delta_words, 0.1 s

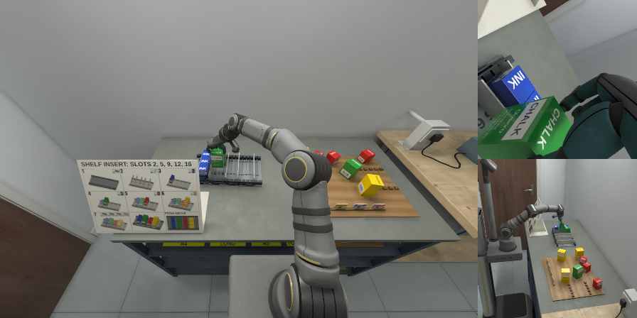R -103 531 559, 1 97 25, -100 0 6, 36, tips 13 6 104, 13 70 105, 5 38 53. Base. Head 0 46. Camera 682, 0 72 70, 100 0 0

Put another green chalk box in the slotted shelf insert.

R down 14 away 8 tipaway 0 close 15t501517499i501484498m500500500
